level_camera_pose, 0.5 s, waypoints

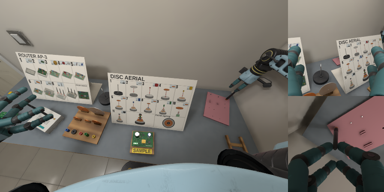R 556 489 412, -5 100 7, -83 0 -56, 6, tips 18 -12 131, 19 10 132, -19 7 132, -19 -7 132. L -340 276 168, 59 7 80, 80 -7 -59, 112, tips 19 66 131, 19 -66 131, -19 -66 131, -19 66 131. Base. Camera 1457, 0 81 58, 100 0 0
R639622353495600507417500444006t500500500i500500500m500500500r500500500 L415569292559507580580493441112t500500500i500500500m500500500r500500500 B500500500

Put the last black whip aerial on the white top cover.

R639619353495600507417500444000t500505498i500493497m500497498r500504497
